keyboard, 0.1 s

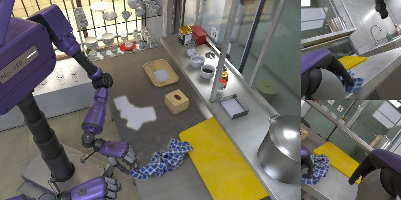R -218 1301 556, 49 85 19, 80 -52 30, 36, tips 26 39 218, 26 125 219, 11 76 130, -17 71 116, -37 68 105. L -137 1470 773, 56 75 -35, -77 63 11, 29, tips 26 -43 218, 27 -120 219, 10 -77 130, -17 -70 116, -37 -68 105. Camera 1476, -1 73 69, 100 1 0

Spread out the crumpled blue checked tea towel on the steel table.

L> d1 r1 x3 index 0 -2 0 middle -1 -1 -1 ring 0 0 -1 little -1 0 -1
